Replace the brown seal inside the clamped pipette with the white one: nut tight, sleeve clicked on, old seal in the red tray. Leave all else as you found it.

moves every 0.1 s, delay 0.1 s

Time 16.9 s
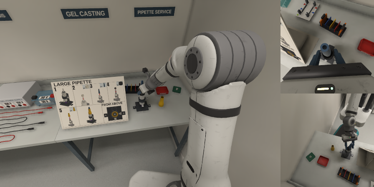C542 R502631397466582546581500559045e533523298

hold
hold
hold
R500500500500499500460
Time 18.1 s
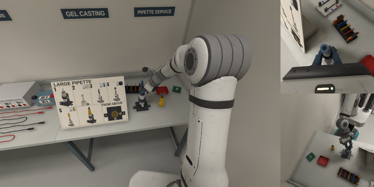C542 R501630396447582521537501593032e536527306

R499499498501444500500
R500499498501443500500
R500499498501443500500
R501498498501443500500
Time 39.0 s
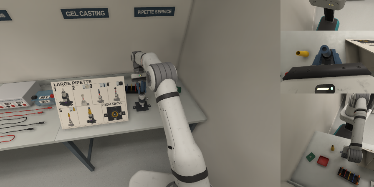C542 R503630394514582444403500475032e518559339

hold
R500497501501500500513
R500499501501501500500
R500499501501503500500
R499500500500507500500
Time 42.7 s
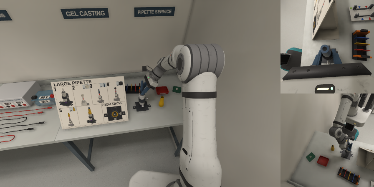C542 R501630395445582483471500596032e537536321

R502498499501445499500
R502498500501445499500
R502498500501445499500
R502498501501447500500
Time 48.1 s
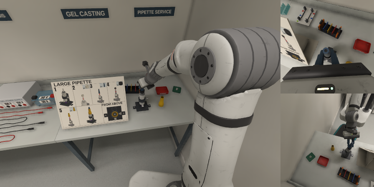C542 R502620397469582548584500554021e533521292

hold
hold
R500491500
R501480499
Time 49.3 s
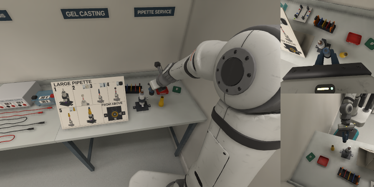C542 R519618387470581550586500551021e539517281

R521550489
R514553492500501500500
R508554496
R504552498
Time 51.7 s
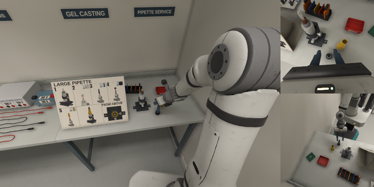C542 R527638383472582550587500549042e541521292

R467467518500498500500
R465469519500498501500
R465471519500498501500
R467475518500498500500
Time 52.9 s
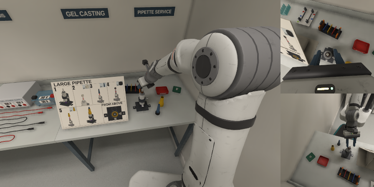C542 R502618397469582548584500554042e534520291

hold
R500509500500500500488
R500517500
R500521501
R500519501
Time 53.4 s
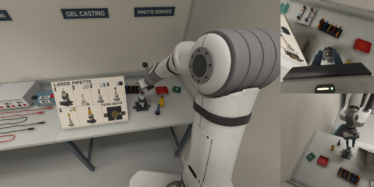C542 R502623397469582548584500554031e533521293

R500514500
R500508500
hold
hold
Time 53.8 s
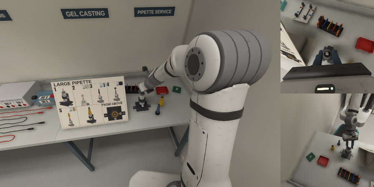C542 R502628397469582548584500554030e533522297

hold
hold
R500500500
hold
hold
R500500500500500500483
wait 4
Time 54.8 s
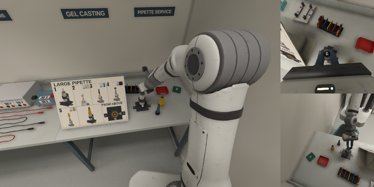C542 R502628397469582548584500554016e533522297

hold
R501495500500500500497
R501488500500500500497
R501480500
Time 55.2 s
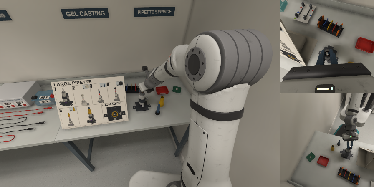C542 R502627397469582548584500555016e533522296

R501475500
R503475502500501500500
R506477505
R512488512500502500500
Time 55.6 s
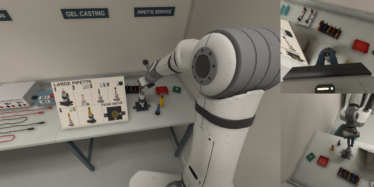C542 R502617398469582548584500554016e534520292

R521503522500503500500
R528517530500503500500
R531524533500503500500
R531527532500504500500
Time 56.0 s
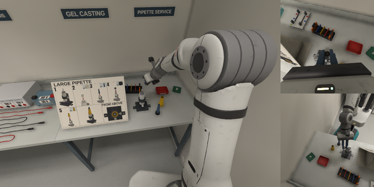C542 R512620408471582549586500551016e536523297

R531529532500504500500
R531529532501504500500
R531529532501503500500
R531528531500503500500
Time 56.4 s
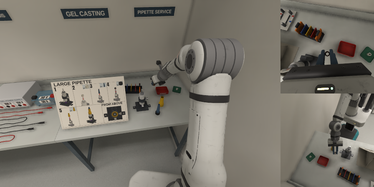C542 R526633422473582551589501546016e540531313

R531529531500504500500
R530530530501504500500
R528530529501504499500
R523527525500503499500
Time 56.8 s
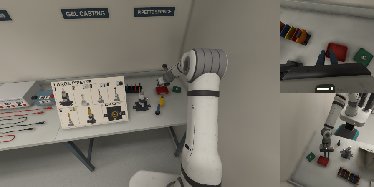C542 R539646435476582552591501541016e545542327

R517522518500502500500
R510515510
R504508504
R501504501
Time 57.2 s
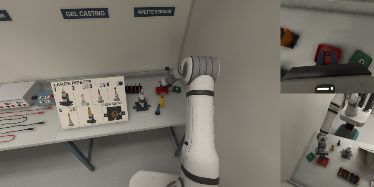C542 R545655442477582552592501539016e549551336

hold
hold
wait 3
R500507500
R500515500
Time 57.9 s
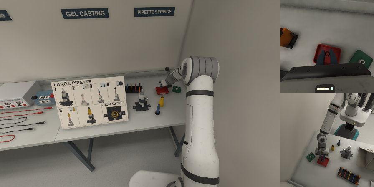C542 R546655442477582553592500539016e549552336

R500520500
R500519500
R500513500
R500507500
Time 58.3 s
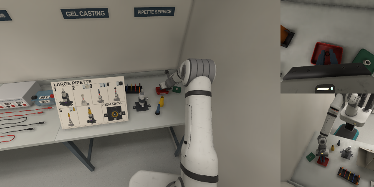C542 R546663442477582553592500539016e550555339

R500502499
hold
hold
hold
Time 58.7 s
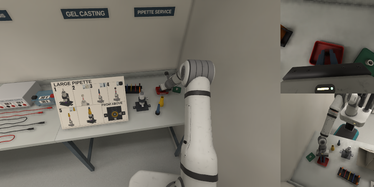C542 R546664442478582553592500539016e550556340

R500500500500501500519
hold
R500500500500500500500
hold
hold
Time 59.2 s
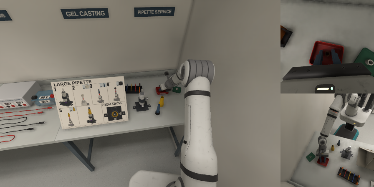C542 R546665442478582553592500538033e550556340

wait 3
R500495500
R500486500
R505478500500502500500
R516476502500505500500
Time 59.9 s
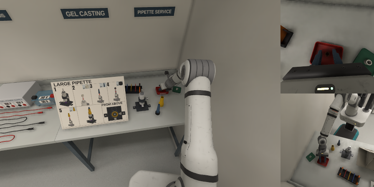C542 R546662442478582553592500538035e550555339

R531480505500508500500
R545486507500512500500
R553492508500515500500
R555498508500516500500
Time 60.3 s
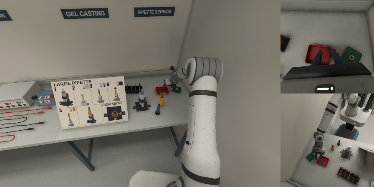C542 R558653444484582555596500527035e553552336

R548503507500514500500
R536506505500511500500
R522506503500507499500
R511506501500504499500
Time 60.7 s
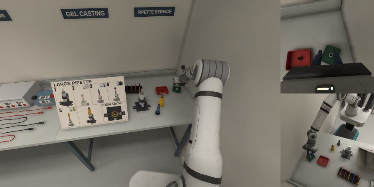C542 R578654447495582557600501507035e560556337

R503504501
hold
hold
hold
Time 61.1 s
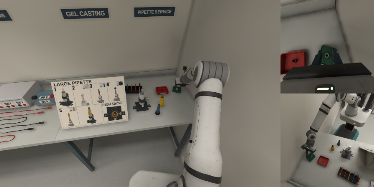C542 R581656447498582557600500504035e561557338

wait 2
R499506497500500500496
R497513495
R497517496
R499517499
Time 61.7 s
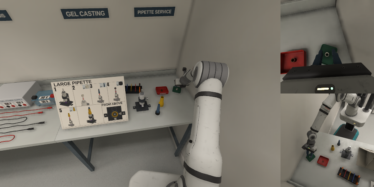C542 R580659446498582557600500504031e561558338

R500512500
R500506500
R500502499
R500501500
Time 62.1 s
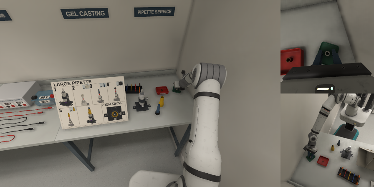C542 R580664446498582557600500504031e561560340

hold
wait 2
R500500500500500500483
R501500501
hold
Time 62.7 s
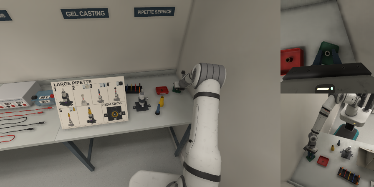C542 R580664446498582557600500504031e561560340

R500498500
R499489499
R498479498500499500497
R492466494500498500500
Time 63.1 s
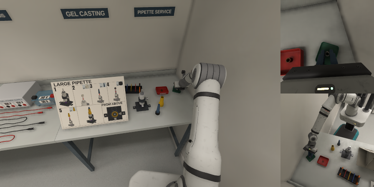C542 R580663446498582557600500504016e561560340

R484457489500497500500
R473458482500495500500
R465464478500493500500
R458472474500492500500
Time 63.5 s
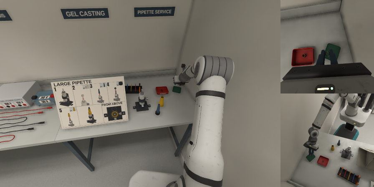C542 R573647442495582557600500508016e557548332

R455477472500491501500
R454480471500491501500
R455481471499491500500
R454482471499491500500
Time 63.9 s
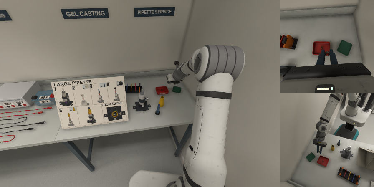C542 R554636430488582556598500521016e549536320

R454482471500491500500
R454481471500491500500
R454481471500490500500
R454482471499490501500
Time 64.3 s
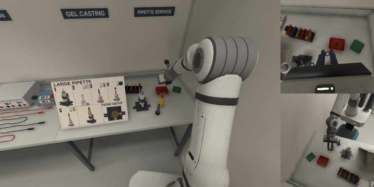C542 R535628418481582554594499534016e542528308

R455482471499491501500
R455483471500491500500
R456485471500491500500
R464491476500493500500
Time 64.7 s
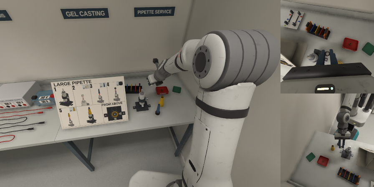C542 R515620405474582551589500546016e536522296

R473496483499495501500
R484500491499496501500
R493503496
R498503499
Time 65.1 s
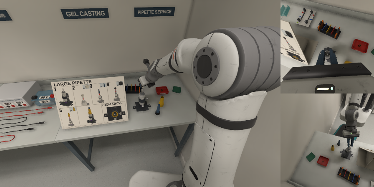C542 R503618398469582548584500554016e534520291

hold
hold
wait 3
R500501500
R500503500
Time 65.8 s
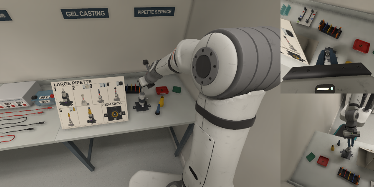C542 R502618397469582548584501554016e534520291

R500504500
R500505500
R500505500
R500505500
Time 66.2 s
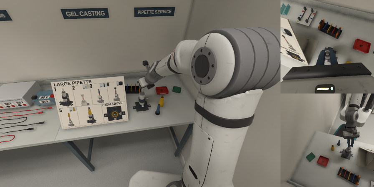C542 R502620397469582548584501554016e534521292

R500505500
R500505500
R501505500
R501505500
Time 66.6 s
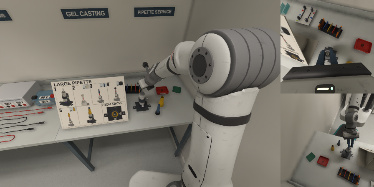C542 R502622397469582548584501554016e533521293

R501506500
R501506500
R501505500
R501505500
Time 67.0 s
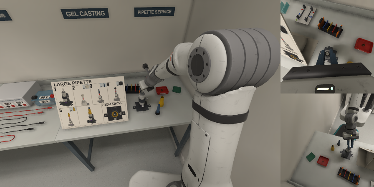C542 R502624397468582548584501554016e533522295

R501505500
R501506500
R501505500
R501505500
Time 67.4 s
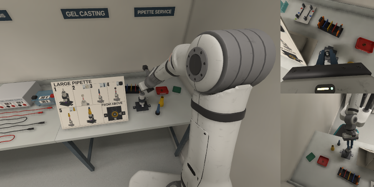C542 R502627397469582548584501554016e533522296

R501505500
R501504500
R501502500
hold
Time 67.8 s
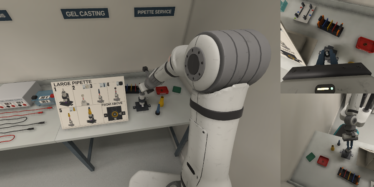C542 R502629397468582548584501554016e533522297

hold
R501501500500500499519
R501500500
R500500500500500500500
R500498500
